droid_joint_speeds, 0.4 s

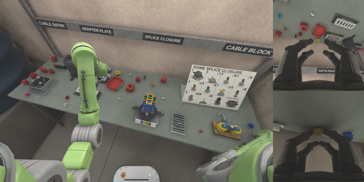R joints 68 17 21 48 6 -50 -67, 307 -810 828, 18 -66 -73, 96 26 0, 27, tips 19 -21 147, 18 21 147, -18 8 147, -18 -7 147. L joints -1 1 61 82 61 -150 -27, 584 187 1133, 50 0 -87, 0 100 0, 29, tips 18 23 147, 18 -22 146, -18 -22 146, -18 22 146. Torso joints 759. Base. Head 0 52. Camera 108 -2 1599, 61 0 -79, 0 -100 0

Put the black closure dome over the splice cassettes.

[0.00, -0.01, 0.01, 0.01, 0.01, -0.02, 0.00, 0.96, 0.000, 0.057, -0.024, 0.000, -0.080, -0.038, 0.000, -0.068, -0.045, 0.000, 0.066, -0.045, 0.00, 0.00, 0.00, 0.00, 0.00, 0.00, 0.00, 0.77, 0.000, 0.000, 0.000, 0.000, 0.000, 0.000, 0.000, 0.000, 0.000, 0.000, 0.000, 0.000, 0.000, 0.000, 0.000, 0.000, 0.00, 0.00]
